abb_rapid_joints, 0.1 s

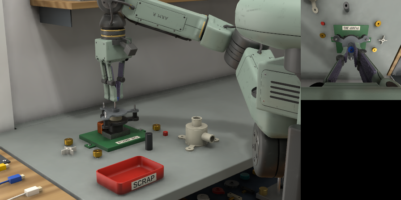R joints 45 109 -73 84 -72 108 -136, 752 0 132, 0 0 -100, 0 100 0, 15. Torso joints 560. Camera -213 703 444, 73 -63 -27, -65 -76 -1
MoveAbsJ [45.2,109.3,-73.2,84.1,-71.8,107.7,-135.6], vmax, fine, tool0;
g_MoveTo 15.3;
Set_torso [559.8];

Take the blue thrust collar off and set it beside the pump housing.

MoveAbsJ [45.5,111.3,-71.3,82.4,-70.2,110.0,-136.2], vmax, fine, tool0;
g_MoveTo 8.7;
